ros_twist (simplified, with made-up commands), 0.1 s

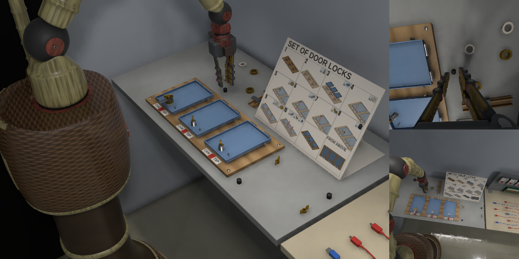R 620 190 870, -1 0 -100, 99 17 0, 26. Base. Camera 86 -1443 1959, 19 77 -61, 95 -31 -10

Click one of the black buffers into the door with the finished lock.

twist: {linear: {x: -0.004, y: -0.001, z: 0.003}, angular: {x: 0.00, y: 0.00, z: 0.00}}
gripper: {position: 0.026}
cmd_vel: {linear: {x: 0.000, y: 0.000}, angular: {z: 0.00}}
